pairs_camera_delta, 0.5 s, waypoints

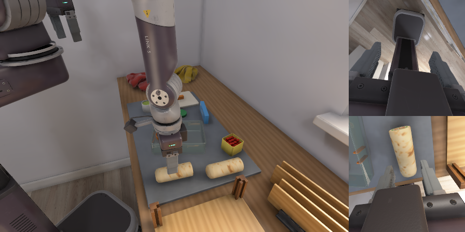R -12 126 517, 3 81 58, 23 56 -79, 51. L -390 -295 682, 3 81 58, 82 31 -47, 94. Base. Camera 494, -3 -81 -58

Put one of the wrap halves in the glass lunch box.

R: position x=+9 y=+43 z=+37 rotation rx=+0.0 ry=-0.2 rz=+0.2 | L: position x=+0 y=+0 z=+0 rotation rx=-0.1 ry=+0.0 rz=+0.0 | base forward=+0 left=+0 turn_left=+0.0
